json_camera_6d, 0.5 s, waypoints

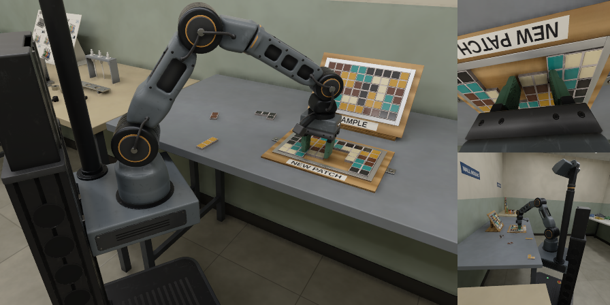R 245 -10 965, 1 87 49, -83 -26 49, 54. Base. Camera 500, -1 -87 -50
{"arm": {"position": [0.245, -0.010, 0.965], "rotation": [-0.552, 0.419, -0.721, -0.834, -0.263, 0.486], "gripper": 0.054}, "base": [0.000, 0.000, 0.000]}

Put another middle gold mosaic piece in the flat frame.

{"arm": {"position": [0.187, -0.048, 0.968], "rotation": [-0.570, 0.412, -0.711, -0.822, -0.271, 0.501], "gripper": 0.041}, "base": [0.000, 0.000, 0.000]}
